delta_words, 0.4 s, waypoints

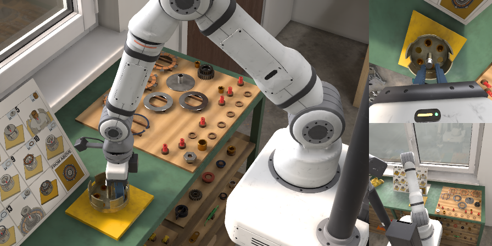R -133 1129 1025, 0 100 0, 2 0 100, 24. Base. Camera 1192, 1 66 75, 100 -2 0

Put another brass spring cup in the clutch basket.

R right 16 up 61 away 27 cw 1 open 7 B500500500
